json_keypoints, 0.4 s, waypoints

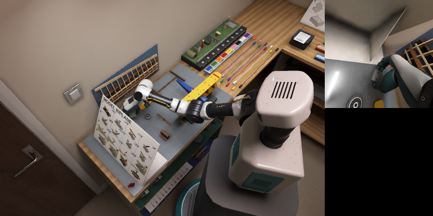R 617 -292 910, -1 0 -100, 85 52 -1, 35, tips 15 21 124, 24 72 125, 7 72 125, -10 42 57, -22 42 51. Base. Camera 212 385 2071, 17 -54 -82, -97 -25 -4
{"arm": {"points": [617.5, -292.4, 1030.2, 593.0, -307.0, 910.4, 640.2, -277.9, 910.0], "thumb": [14.9, 21.3, 124.4], "index": [23.9, 72.0, 125.5], "middle": [6.7, 71.7, 125.0], "ring": [-9.5, 41.5, 56.5], "little": [-21.7, 41.6, 51.1]}, "base": [0.0, 0.0, 0.000]}

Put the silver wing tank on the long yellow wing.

{"arm": {"points": [584.4, -331.6, 1112.0, 565.0, -337.3, 991.9, 604.3, -325.8, 992.0], "thumb": [15.3, 33.6, 121.3], "index": [23.4, 66.9, 124.5], "middle": [6.4, 64.8, 123.1], "ring": [-10.6, 42.4, 55.8], "little": [-21.4, 41.6, 50.9]}, "base": [0.0, -0.1, 0.000]}
